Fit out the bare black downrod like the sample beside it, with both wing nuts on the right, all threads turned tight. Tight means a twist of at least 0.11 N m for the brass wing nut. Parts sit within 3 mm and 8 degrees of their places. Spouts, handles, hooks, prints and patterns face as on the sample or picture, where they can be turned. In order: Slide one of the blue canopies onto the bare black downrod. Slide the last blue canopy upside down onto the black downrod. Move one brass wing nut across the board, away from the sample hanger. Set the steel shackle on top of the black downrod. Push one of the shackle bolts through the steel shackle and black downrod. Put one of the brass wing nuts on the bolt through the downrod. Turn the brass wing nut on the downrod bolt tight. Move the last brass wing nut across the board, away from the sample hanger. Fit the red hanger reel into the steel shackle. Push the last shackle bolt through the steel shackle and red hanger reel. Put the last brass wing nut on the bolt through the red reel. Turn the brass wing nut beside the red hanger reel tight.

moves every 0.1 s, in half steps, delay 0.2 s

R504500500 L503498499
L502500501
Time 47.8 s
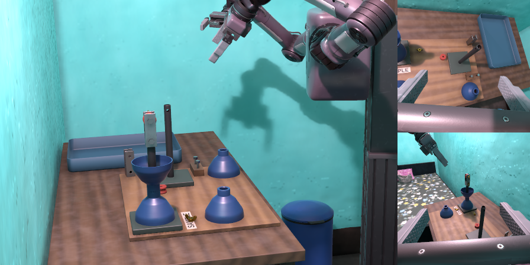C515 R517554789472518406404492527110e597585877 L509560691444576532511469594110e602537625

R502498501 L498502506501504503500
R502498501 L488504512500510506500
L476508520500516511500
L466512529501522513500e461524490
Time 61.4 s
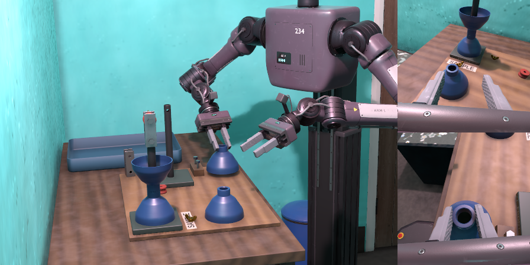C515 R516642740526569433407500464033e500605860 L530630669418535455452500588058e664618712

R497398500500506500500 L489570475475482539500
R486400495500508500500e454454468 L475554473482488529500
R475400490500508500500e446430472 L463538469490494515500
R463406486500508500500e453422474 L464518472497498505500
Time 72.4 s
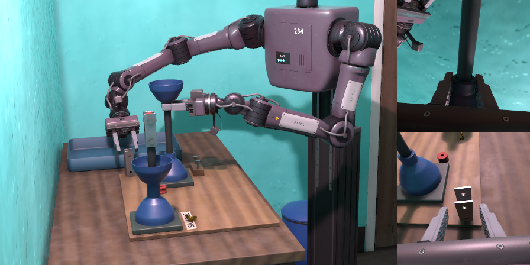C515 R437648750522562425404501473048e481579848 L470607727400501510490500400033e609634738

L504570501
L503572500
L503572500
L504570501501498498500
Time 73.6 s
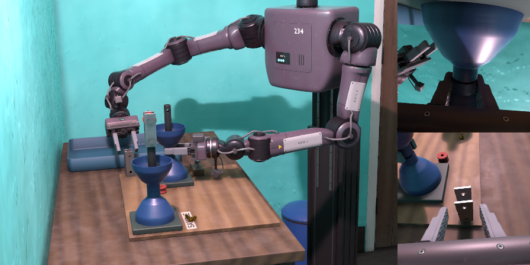C515 R438648750522562425404501473048e481579848 L470641727400502509491500400033e614635739

hold
R503498500 L503498500500500500515
hold
hold
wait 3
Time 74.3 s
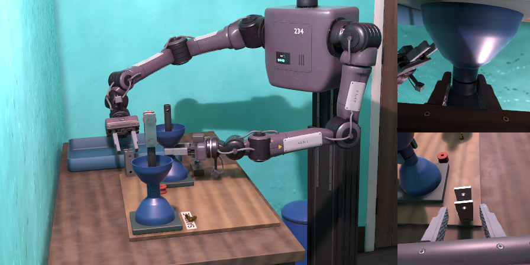C515 R437648750522562425404501473048e481579848 L470641727400502509491500400048e613635739

L517498500
L540498499
L558498487
L564496472496502502500
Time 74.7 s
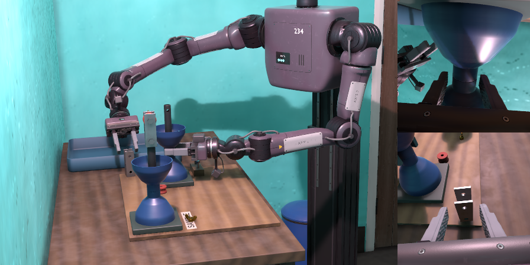C515 R437648750522562425404501473048e481579848 L472641727400502509491500400048e617636740

L554500455481502499500
L534504441459500493500
L520504438444500489500
L513504443437502489500e506488440
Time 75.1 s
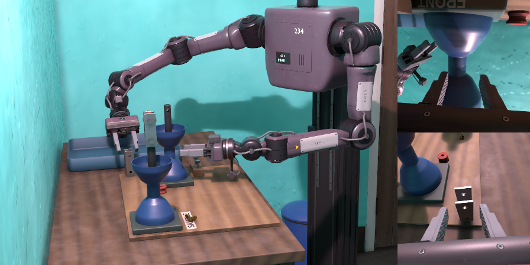C515 R438648750522562425404501473048e481579848 L484641720401505509491489401048e627636733

L513504450435506488500e505486442
L515504452438508488500
L515504452438508488500
L514504453438510488500
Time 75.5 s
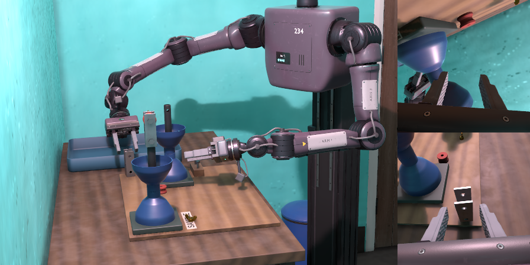C515 R437648750522562425404501473048e481579848 L487642707402517506485445418048e630632720

L515504452439514486500
L515504452440516484500
L515504452440516484500
L515504452440518487500
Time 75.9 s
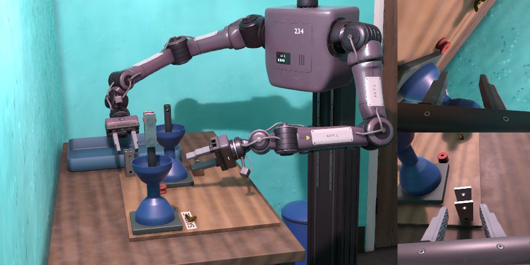C515 R437648750522562425404501473048e481579848 L490644696405530504471416455048e631626706

L515504452442522486500
L515504452441524483500
L515504452443524484500
L516504453444526485500
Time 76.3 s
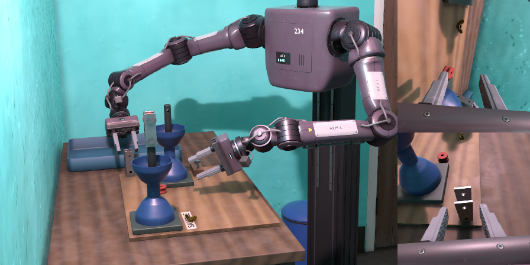C515 R437648750522562425404501473048e481579848 L492645685409542501458409502048e631618694

L516504453446528483500
L515504452447530482500
L515502452447532482500
L518502451447532482500
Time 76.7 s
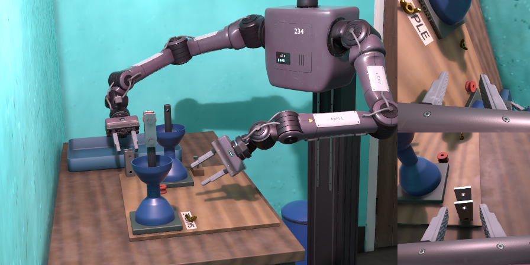C515 R437648750522562425404501473048e481579848 L495646674416554499452427549048e629609685

L518504451450534481500
L516504453451536480500
L516502453452538481500
L517502448452540481500
